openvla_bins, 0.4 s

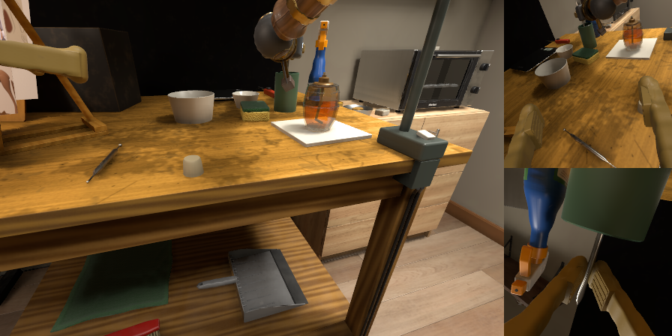R 96 -303 618, 27 -30 91, -96 -13 24, 4. L -210 -110 243, 57 -15 81, 81 27 -52, 100. Camera 153, 0 -89 -45

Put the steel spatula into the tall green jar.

127 142 132 128 128 128 0 128 128 128 128 128 128 255
